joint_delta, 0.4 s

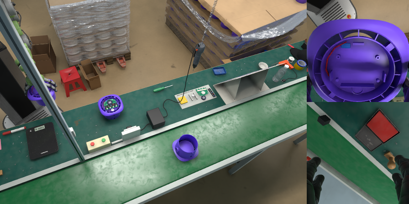R joints 45 -31 70 74 156 104 -5, 422 -493 213, 41 -21 -89, -25 91 -32, 126, tips 18 -74 147, 18 74 147, -18 74 147, -18 -74 147. L joints -19 -41 71 88 74 -163 -32, 355 99 214, 0 0 -100, 57 82 0, 126, tips 19 83 140, 18 -84 139, -18 -84 139, -18 84 139. Torso joints 764. Base. Camera 1341 -114 1400, -31 45 -84, 75 66 8

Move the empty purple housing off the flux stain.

R502504498496502499499500i500500500r500500500 L497501503495500500503500t500462509i500558509m500559509r500440508 B533587370
